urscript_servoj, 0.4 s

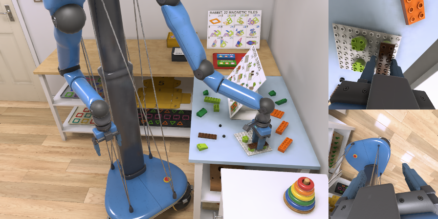R joints -2 -42 128 0 -86 2, 180 -212 863, 0 0 -100, 0 -100 0, 94. L joints 23 23 55 0 -78 47, 522 406 798, 0 0 -100, 94 -34 0, 39. Torso joints 775. Base. Camera 1100 -466 1756, -68 42 -60, 55 83 -5
servoj([-0.0347, -0.7313, 2.2371, -0.0001, -1.5061, 0.0346]) # right
rq_move(0) # right
servoj([0.4094, 0.4093, 0.9590, 0.0054, -1.3693, 0.8119]) # left
rq_move(150) # left
set_torso([0.775])
set_base([0.000, 0.000, 0.0000])

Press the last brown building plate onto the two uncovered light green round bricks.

servoj([-0.0322, -0.7332, 2.2370, 0.0002, -1.5035, 0.0322]) # right
servoj([0.3971, 0.2499, 1.2905, 0.0053, -1.5397, 0.7918]) # left
rq_move(120) # left
